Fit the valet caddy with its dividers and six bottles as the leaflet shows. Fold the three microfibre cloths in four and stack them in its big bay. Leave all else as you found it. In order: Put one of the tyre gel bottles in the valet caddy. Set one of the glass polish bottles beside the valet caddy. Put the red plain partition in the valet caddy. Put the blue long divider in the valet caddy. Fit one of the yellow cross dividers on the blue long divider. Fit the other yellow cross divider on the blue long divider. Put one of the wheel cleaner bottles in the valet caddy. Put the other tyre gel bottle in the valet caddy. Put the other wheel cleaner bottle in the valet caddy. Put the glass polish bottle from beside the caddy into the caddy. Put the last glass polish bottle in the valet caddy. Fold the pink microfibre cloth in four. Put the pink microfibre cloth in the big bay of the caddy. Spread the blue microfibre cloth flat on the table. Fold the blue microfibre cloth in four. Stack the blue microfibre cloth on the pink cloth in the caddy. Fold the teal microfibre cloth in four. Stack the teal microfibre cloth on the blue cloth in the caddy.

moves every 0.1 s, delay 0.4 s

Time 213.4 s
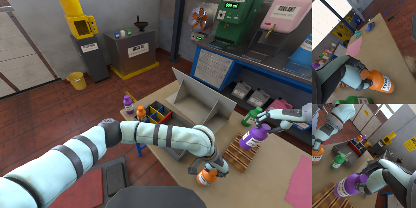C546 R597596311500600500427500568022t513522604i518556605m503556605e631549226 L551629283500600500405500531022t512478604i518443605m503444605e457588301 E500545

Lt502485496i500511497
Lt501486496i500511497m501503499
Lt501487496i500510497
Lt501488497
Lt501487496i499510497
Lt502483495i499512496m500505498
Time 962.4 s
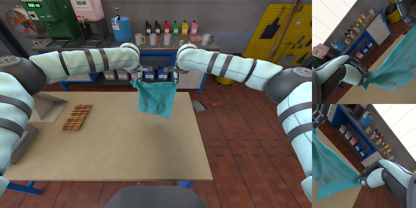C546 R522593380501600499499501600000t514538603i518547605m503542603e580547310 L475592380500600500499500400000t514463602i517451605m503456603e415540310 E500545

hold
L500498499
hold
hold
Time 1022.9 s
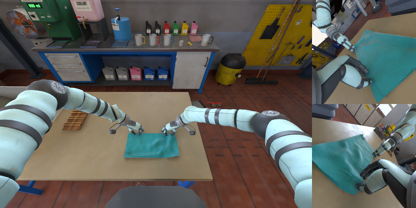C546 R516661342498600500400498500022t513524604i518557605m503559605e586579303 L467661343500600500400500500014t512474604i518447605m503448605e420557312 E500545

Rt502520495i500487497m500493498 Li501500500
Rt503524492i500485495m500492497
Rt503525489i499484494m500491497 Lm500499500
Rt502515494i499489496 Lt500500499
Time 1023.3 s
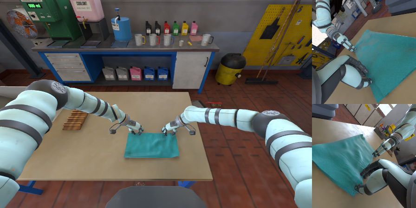C546 R516661342498600500400498500024t512522604i518557605m503559605e586579303 L467661343500600500400500500014t512475604i517447605m503448605e420557312 E500545

R500501499t502509497i499491497m500497500 Lt500500499m499500500
Rt502504499i500494498 Lt501500500
Rt501501500i500496499m500499500 Lt500497500i500502500
Rt501498501i500497500m500499501 Lt501490498i499507498m500503499
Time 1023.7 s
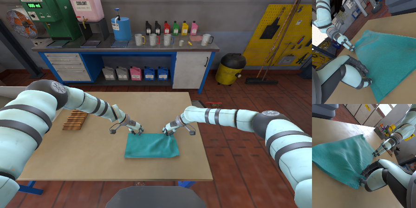C546 R516661342498600500400498500000t513538600i517550604m503551603e586579302 L467661343500600500400500500015t513475604i518447605m504447605e420557312 E500545

Rm500500501 Lt502483494i499512496m500506498
R501502498t501496502i500500501 Lt501486495
Rt500494502i501504501m500501500 Lt499508503i500494502m500497501
R501501499t501502500i500499500m500499500 Lt499511504
Rt502510497i500494498m501496499
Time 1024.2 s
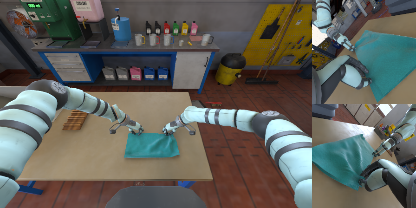C546 R516661342498600500400498500002t512535602i517549604m503551604e585579302 L467661343500600500400500500007t513469603i518451604m503449605e420557312 E500545

Rt502514494i500491497m501494498 Lt500505501
Rt503521489i500486494m501492496 Lt500503500i501497500
Rt504525486i499483492m500491496 Lt500503500
R501502498t505527483i498481490m500490495
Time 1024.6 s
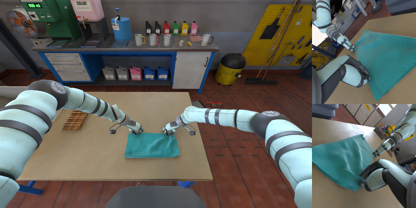C546 R516661342498600500400498500003t513534603i517549604m503551605e586579302 L467661343500600500400500500009t513471604i517450605m503448605e420557312 E500545

Rt504528483m500489495 Li500498501
Ri496481491
Lt500501501
R500501499t505528482i497480490m500488494
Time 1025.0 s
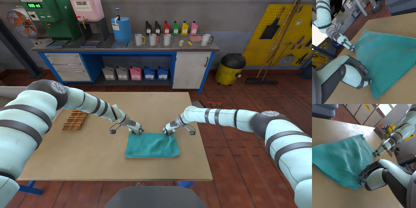C546 R516661342498600500400498500000t513536602i520548604m504549604e586579302 L467661343500600500400500500013t513474604i518448605m503448605e420557312 E500545

Rt506529482 Lt500499500
hold
hold
Li499500500
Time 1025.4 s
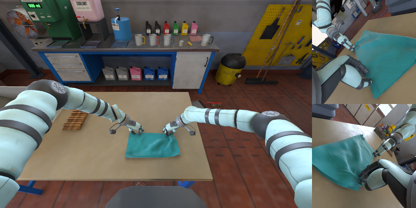C546 R516661342498600500400498500000t512537602i518547604m503549605e586579303 L467661343500600500400500500015t513475605i518447606m503447605e420557312 E500545

R501502499
hold
Li501500500
Li501500500
R500499499
hold
R500498498
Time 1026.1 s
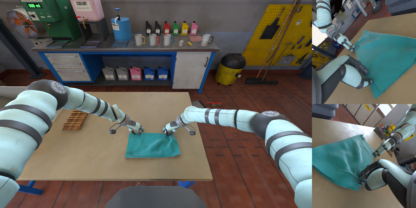C546 R516661342498600500400498500000t512537602i519547604m502549604e586579302 L467661343500600500400500500014t513474604i518447606m503447605e420557312 E500545

R500495497500500499500
R500493497
R499493497500500499500i497480490m502491496
R499493496500501499500t506524484
R499492495m501494498
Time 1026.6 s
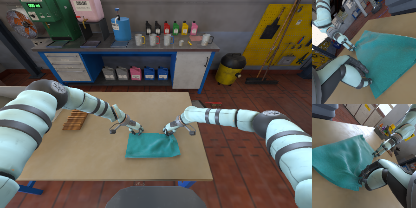C546 R516661341498600500400498500000t512537602i519547604m502549604e586579302 L467661343500600500400500500014t513474604i518447605m503447605e420557312 E500545

R498492496t506525484i497479489
R498493495m500493497
R499494495499501500500
R499494496 Li499500500
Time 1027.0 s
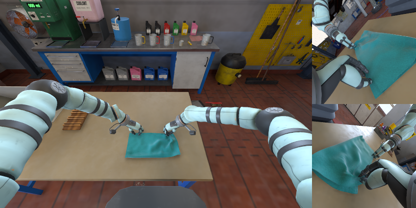C546 R516658340500600500400500500000t512542601i519547604m504543602e587576303 L467661343500600500400500500014t513474604i518447605m503447605e420557312 E500545

R498494497t506525483i498478488
R498495497
R500497497
hold
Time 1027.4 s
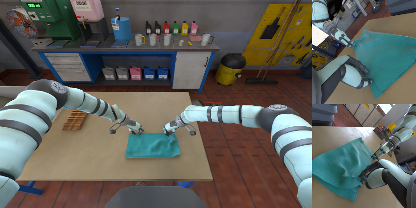C546 R516655338500600499400500501000t511542601i518547604m503542602e588573303 L467661343500600500400500500014t513474604i518447605m503447605e420557312 E500545

hold
Li501500499
hold
Li501500500
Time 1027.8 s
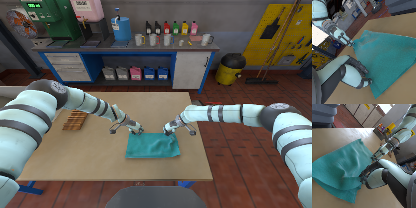C546 R515654338500600499400500502000t511542601i518547604m503542602e588572304 L467661343500600500400500500014t513474604i517447605m503447605e420557312 E500545

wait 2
R500500499
R500503498501500500500
R501505498 Li499500500
R501506498
R501506497
R501506497
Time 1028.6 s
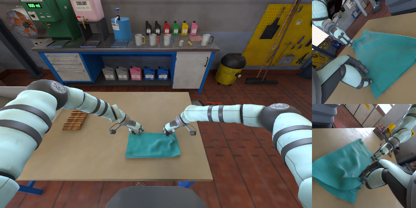C546 R515655338500600499400500501000t511542601i518547604m503542602e588572303 L467661343500600500400500500014t513474604i518448605m503447605e420557312 E500545

R501504498
R501502498 Li500500501
R500500499501500499500
Lm500500501
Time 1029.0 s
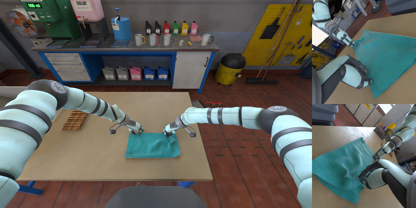C546 R516658337500600500400500501000t511542601i518547604m503542602e588575303 L467661343500600500400500500014t513474604i517448605m503447605e420557312 E500545

Li501499500
Lm500501500
Rt506525484
R501499499t505517490i499483492m501496498 Lm500500499
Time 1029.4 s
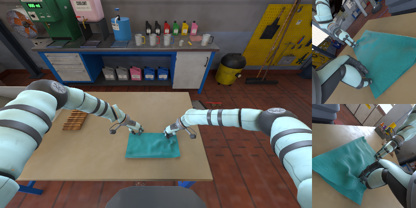C546 R516660337500600501400500501000t511542601i518547604m503542602e588576302 L467661343500600500400500500014t513474604i517448606m503447605e420557312 E500545

R502499498500499501500t503501500i499493498m501502501
R503498498t502487503i501503500m500509502 Li500499500m500499500
R503498499t503486504i502502501m500507503
R502499499t504480504i501508501m500512502
R502499499t503488502i500503500m501507501
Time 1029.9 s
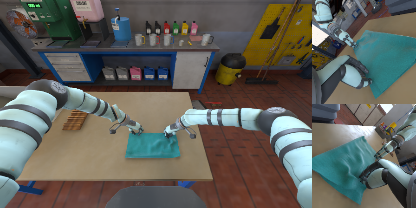C546 R516660337501600501400501501000t510542601i516548604m502542603e588575302 L467661343500600500400500500013t513474604i518448605m503448605e420557312 E500545

R503499499t500491500i500507500m502510500
R503499499t499500500i500501500m501505501
R502498499499500500500t499496500i500506500m501509500
R502498498t500498500i500503500m500506500 Li499499500
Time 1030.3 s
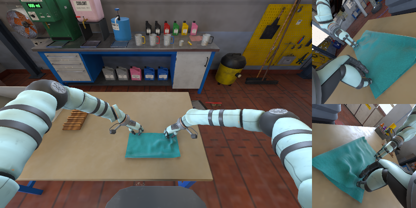C546 R518660337500600501400500501013t513527605i518552606m503552605e589576302 L467661343500600500400500500014t513474604i518447605m503447605e420557312 E500545

R502499498t500493500i499508500m501510499
R502499499t500498500i499502500m500504500
R503498499t500493500i500506500m500508500
Ri500505500
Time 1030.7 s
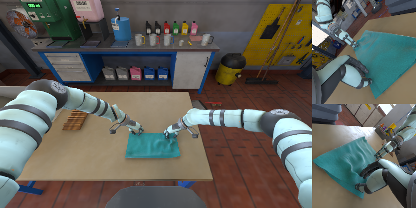C546 R519660337500600500400500500025t513522605i518557605m504560605e590576301 L467661343500600500400500500014t513474604i518447605m503447605e420557312 E500545

R501499499
Rm499502500 Li501500500
Ri500499500m499500500
Ri500499500m499498500
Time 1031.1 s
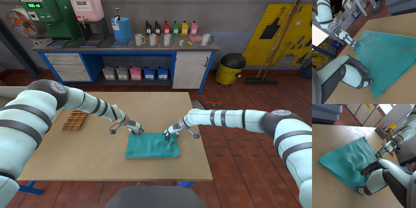C546 R520660336500600500400500501037t513516605i518564606m504568605e591576301 L467661343500600500400500500014t513474604i517447605m503447605e420557312 E500545

Rm500496500
Rm500495500
hold
hold
Lt500501501i500500501
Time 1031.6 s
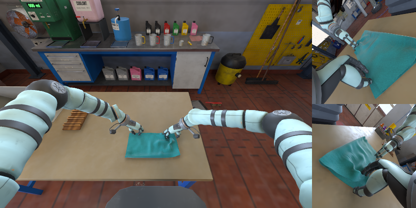C546 R520660336500600500400500501042t513513605i518566606m503569605e591576300 L467661343500600500400500500014t513474604i518447605m503447605e420557312 E500545

R501498499
R502498499
R504499500
R505499500 Li500499500
R505498500
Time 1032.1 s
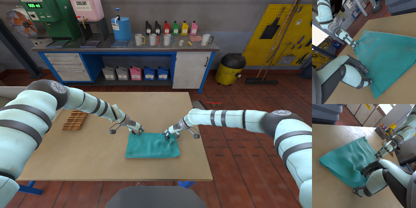C546 R520660337500600500400500501041t513513605i518566606m503566605e591576300 L467661343500600500400500500014t513474605i518448606m503447605e420557312 E500545

R504498499e501498500 Lt500500499
R504499499e500498501
R504499500
R505499500 Li500499499
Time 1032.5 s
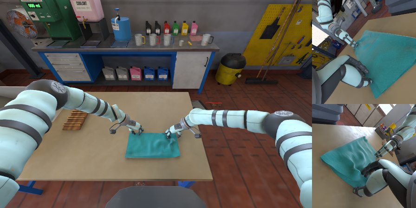C546 R522660337500600500400500501040t513513605i518566606m503566605e592577300 L467661343500600500400500500014t513474605i518448606m503447605e420557312 E500545

R505498500
R504498500
R504499499
R504499499
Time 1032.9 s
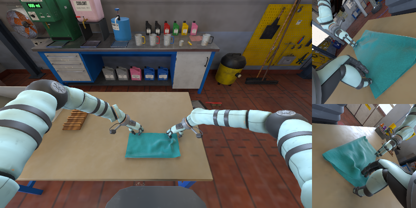C546 R524660337500600500400500501040t513513605i518566606m503566605e593576300 L467661343500600500400500500014t513474604i518448606m503447605e420557312 E500545

hold
Li500501501
Lt500500501
hold
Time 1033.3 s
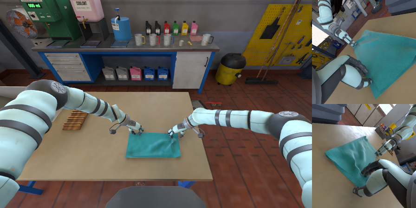C546 R526660337500600500400500501040t513513605i518566606m503566605e594576299 L467661343500600500400500500014t513474604i518447605m503447605e420557312 E500545

hold
R501496499501499500500
R503494500
R504492500
R504491499 Li500500499
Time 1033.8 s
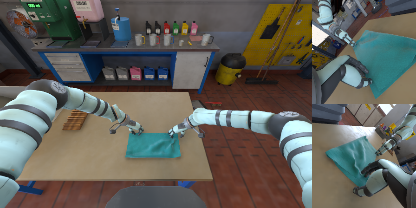C546 R526660337500600500400500501040t513513605i518566606m503566605e594576299 L467661343500600500400500500014t513474605i518448606m503447605e420557312 E500545

R503489498 Lt500500499
R501488498
R499488498
R499489499 Li500500501
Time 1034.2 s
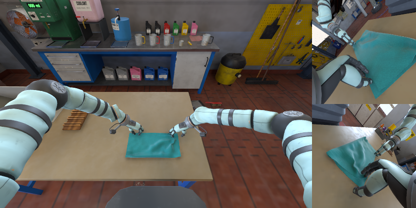C546 R528657338500600501400500500040t513513605i518566606m503566605e596575298 L467661343500600500400500500014t513474605i518448606m503447605e420557312 E500545

R500491498
R500494498
R499496499
Li500499500
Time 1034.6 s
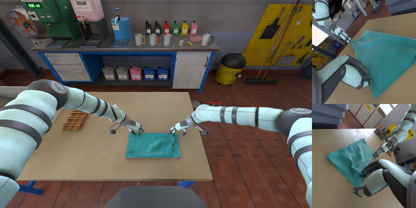C546 R528652337500600501400500500040t513513605i518566606m503566605e598571298 L467661343500600500400500500014t513474604i518448605m503447605e420557312 E500545

hold
hold
Rt504502500i500503500m500501500
Rt524513499i501516499m500511502 Li500499500
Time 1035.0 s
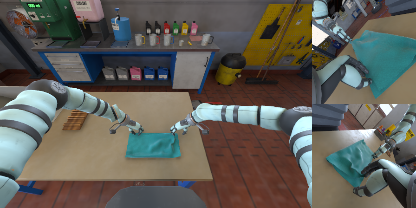C546 R528651337500600501400500500040t513513605i518566606m503566605e598570298 L467661343500600500400500500013t513474604i518448606m503447605e420557312 E500545

Rt541532488i503536491m500533500
Rt541549474i504544482m500550490 Li500498500
Rt519557463i503535480m500548481
Rt496547467i502520485m501530481
Ri501509491m501513488
Rt491511493i501503498m500503497
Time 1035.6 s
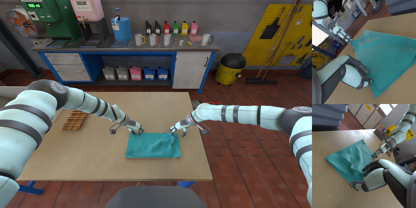C546 R528651337500600500400500500044t535524604i519582604m503578607e598570298 L467661343500600500400500500014t513474604i518448605m503447605e420557312 E500545

Rt497498504i501494505m500485511
Rt493491511i502487511m500436516
Rt485486514i502479515m501411485 Li500500501
Rt479485511i501483511m501428455
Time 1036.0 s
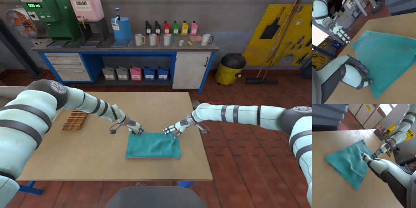C546 R528651337500600500400500500027t554582565i522618584m504626589e598570298 L467661343500600500400500500014t513474604i518447605m503447605e420557312 E500545

Lm500501500
Ri500494503
Rt497498499i500495502 Lm500500501
Rt499498500m500501495 Lm500499500
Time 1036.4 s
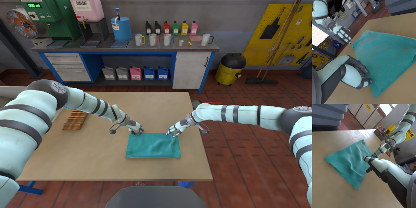C546 R528651337500600500400500500000t544577574i524607594m504566603e598570298 L467661343500600500400500500014t513474604i518447605m503447605e420557312 E500545

Rt501497501i500498501m500501497 Li500500499
Rt500486514i498499502m500499508
Rt496464525i496498502m499508533
Rt491442524i494497502m499535547 Li500499500
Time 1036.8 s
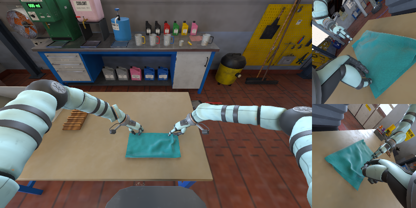C546 R528651337500600500400500500000t528567579i524593601m505533557e598570298 L467661343500600500400500500014t513474604i518447606m503448606e420557312 E500545

Rt488444514m498555539
Rt488454501i497498501m499548519 Lt500500501
Rt492473496 Lm500500501
Rm500511499
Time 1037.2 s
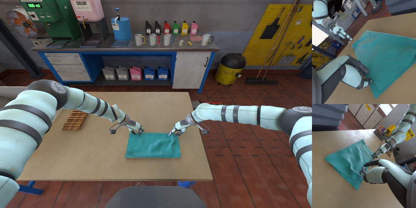C546 R528651337500600500400500500004t527546598i521592603m505534576e598570298 L467661343500600500400500500014t513474604i518448605m503447605e420557312 E500545

Lt500501500
hold
R499498498t499501501i500498501m500499500 L500499499t500502500m500499500
R496497495 L500496499t500502500m500498500
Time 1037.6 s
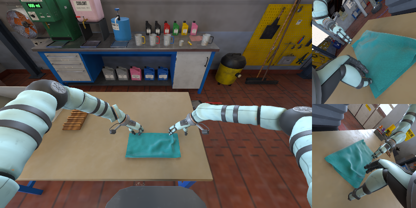C546 R528651337500600500400500500080t515495605i518590604m503585606e598570298 L467661343500600500400500500014t513473605i518447605m503447605e420557312 E500545

R493496492t500504501i500497501m500497500 L501492500t500505500i500497500m500496500
R490494489500500499500t500509502m500498500 L503489500501499499500t500503500
R488493487t500519503i500492502m500495501 L505489500
R486493486t500503500i500495500m500495500e495490506 L508492499500499500500t500502500i500497501m500498500
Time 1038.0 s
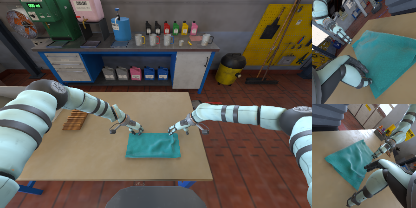C546 R528651337500600500400500500081t513489603i518589604m503590605e598570298 L467661343500600500400500500014t513474605i518447605m503448606e420557312 E500545

R485494485t500500499m500495500 L512495499500498500500t500503500m500497500
R485496485i500499499m500496500 L514496500i500497500
R484497486i500497500m500495500 L514496499500499500500
R483499487t500501500i500496500 L514497499500498500500t500503500i500497500m500497500
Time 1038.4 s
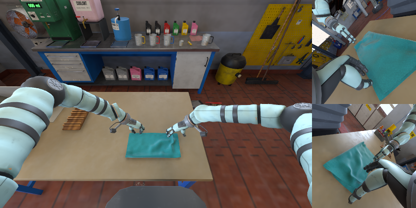C546 R524649333500600501400500500075t513498605i517585606m503586605e598567299 L469657343501600501400501499021t513478605i518444605m503444606e420554312 E500545

R483500487500500501500t500504500i500495500m500495500 L514497499t500502500i500498500m500498500
R483501486 L514497499500499500500t500503500i500497500m500497500
R483501486t500504500i500496500m500495500e486496508 L513497499500499500500
R483501487t500504500e483496509 L514498499500499500500t500503500i500497500m500497500
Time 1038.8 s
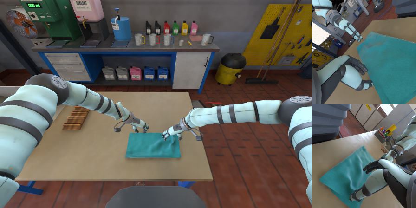C546 R518648327501600500400501500069t513499605i517580605m503580606e595563302 L474656343500600501400500497026t512480605i518441605m503441606e423553313 E500545

R483501487t500504500i500497500m500498500e484497508 L514500499500498500500
R483502487500500501500t501518499i500489499m500494499e485500507 L513501499t500503500i500497500m500497500
R483503488t500503500i500497500m500496500 L513502499
R483505489t500502500i500498500 L514502499500499500500t501503500i500497500m500497500
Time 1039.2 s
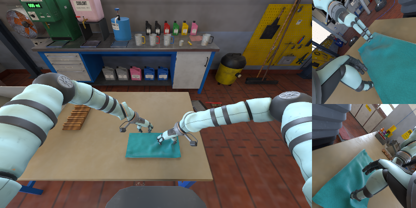C546 R509649321500600500400500500058t513503605i517574605m503574605e587561307 L482655343500600500400500495032t512483605i518438605m503438606e429553314 E500545

R483506491t500502499i500498500m500497500 L513502498500498500500
R485507492t500503500i500498500m500498500 L512502498t500503500i500498500m500498500
R487506494t500499500i500501500m500499500 L510501499i500498500
R490504495 L508500499501499500500t500502500
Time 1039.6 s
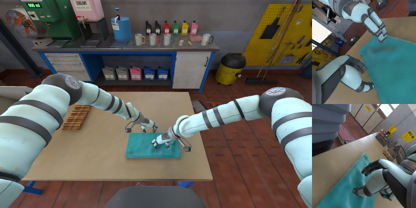C546 R503650317499600500400499500042t513514605i517567605m503570605e583561309 L487656343500600500400500493038t512486605i518435605m503435606e432554314 E500545

R493503496m500501500 L505500499
R496501497 L502499499
Rt500499500
hold
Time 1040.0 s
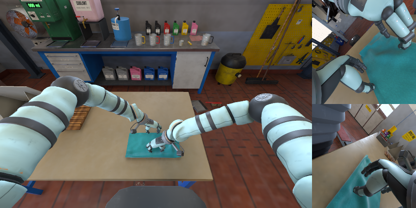C546 R495654313499600500400499500042t513513605i517567605m503567605e578568309 L493658343500600500400500491043t513489605i518433605m503433606e437556314 E500545

L500499499
hold
hold
R500500499
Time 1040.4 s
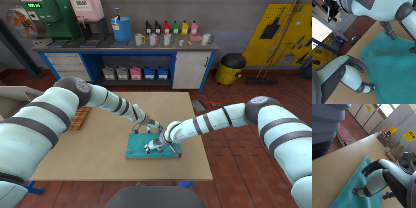C546 R494655313499600500400499500045t513511605i517568605m503568605e577570309 L494658343500600501400500491044t513489605i518432605m503433606e437556314 E500545

R500502499 L500500499
R500504498 L500501499
R500504498 L500501498
R500505498 L500502498
R500505498 L499502499499501499500
R500503499499500501500 L499501499
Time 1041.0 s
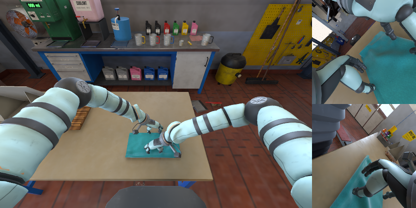C546 R494656313499600500400499500045t513511605i517568605m503568605e577570309 L494658343500600501400500491044t513489605i518432605m503433606e437556314 E500545

R500502499 L500500499500500500500
hold
hold
hold
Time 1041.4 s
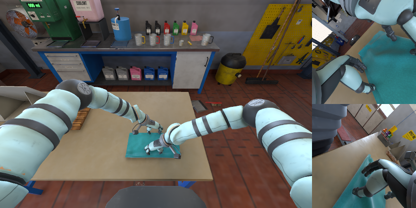C546 R494659313498600500400498500045t513511605i517568605m503568605e577572308 L494660343501600500400501491044t513489605i518432605m503433606e437558314 E500545

hold
R499500498 L500500499
R499502498 L500501499
R500502499 L499501499
R500501499 L499501499
R500501498 L499502499
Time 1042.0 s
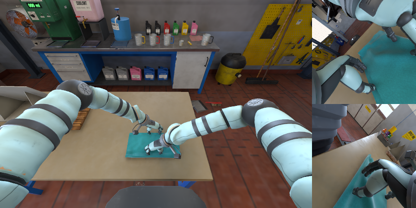C546 R494659313498600499400498500045t513511605i517568605m503568605e576572308 L494660343501600500400500491044t513489605i518432605m503433606e438559314 E500545

Ri501500500
R499501499
R499501499t501504500i500497500m500499500 Lt500496500i500502500m500502500
Rt501516498i500490499m500495499 Lt501487498i500508499m500505499
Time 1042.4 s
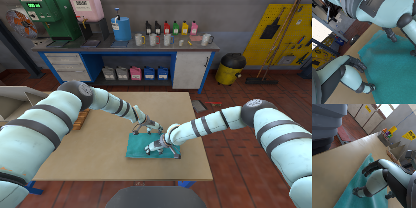C546 R494660313498600499400498500045t513511605i517568605m503568605e576573308 L494661343501600500400500491044t513489605i518432605m503433606e438559314 E500545

Rt502526494i499484497m500491498 Lt502478496i500514498m500508498
Rt502527493i500484497m500490498 L500502499t502478495i500515498m500508498
Rt502517495i500489498m500491499 Lt501481495i499513497m500508498
R500500499t500503500i500496500 Lt500494499i500506499m500506500
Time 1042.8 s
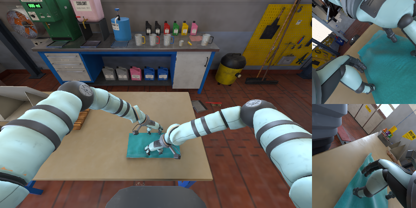C546 R494661313498600499400498500045t512511604i518567605m503568605e575573309 L494661344500600500400500491044t512489605i518432605m503433606e438559314 E500545

Rt500496503i500500501m500497501 Lt499502502i500501501
R500500498t499494503i500501501 L499500499t499507503i500498502
R499501498t499494503i500502501 L499501499m500501501
Rm500499501 Lt500505502
